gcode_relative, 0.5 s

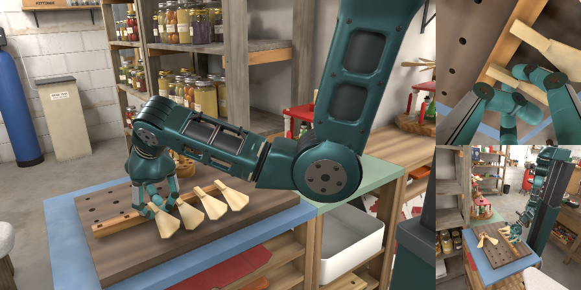R 372 264 853, 14 2 -99, -97 -18 -14, 22, tips 0 29 107, 13 7 154, -12 7 154. Base. Camera -216 317 1213, 88 -30 -36, -35 -94 -6

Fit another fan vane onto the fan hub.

G91 G1 X26.5 Y-20.1 Z28.9 A0.1 B1.2 C-1.2 S7.1
